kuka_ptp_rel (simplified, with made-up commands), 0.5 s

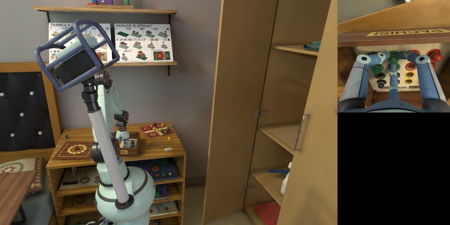R joints 103 25 129 22 30 -80, -119 -367 27, 0 0 -100, 74 -67 0, 22, tips 0 -19 146, 16 9 146, -17 9 146. Torso joints 169. Base. Camera -150 1083 858, -18 -91 -36, -98 19 1

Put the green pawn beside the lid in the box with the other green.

PTP_REL {A1 0.64, A2 -3.52, A3 -0.76, A4 -2.57, A5 4.09, A6 2.35}
GRIP(30.9)
SET_thumb({thumb_x 0.0, thumb_y -1.6, thumb_z -0.5})
SET_index({index_x 1.5, index_y 0.4, index_z 0.6})
